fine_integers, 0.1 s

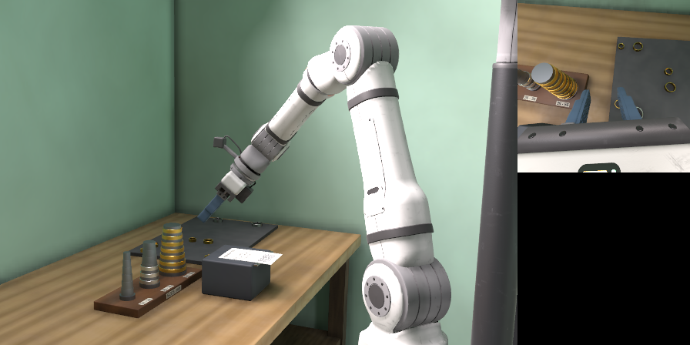R 553 -266 128, 63 15 -76, 23 -97 0, 41. Base. Camera -77 1003 465, 36 -92 -17, -93 -37 2
55262,-26639,12821,-28577,-3292,-10476,4134,0,0,0

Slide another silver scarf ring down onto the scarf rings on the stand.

54696,-30744,9833,-28627,-3284,-10473,4134,23,0,0
